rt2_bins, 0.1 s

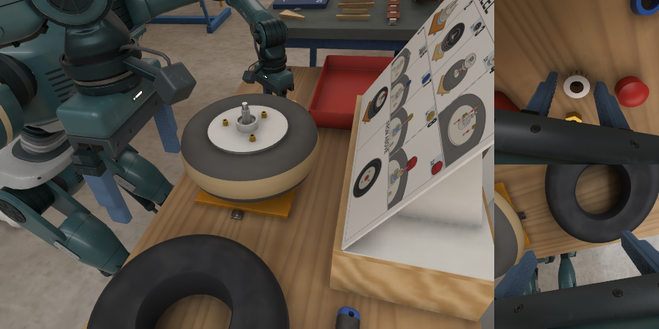R 457 -297 266, 1 -1 -100, 0 -100 1, 110. L 464 243 18, 0 -1 -100, -76 65 0, 48. Base. Camera 685 -541 529, -29 70 -65, 95 30 -10

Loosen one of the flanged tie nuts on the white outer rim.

0 128 128 128 128 128 128 0 128 128 135 128 128 124 143 128 128 128
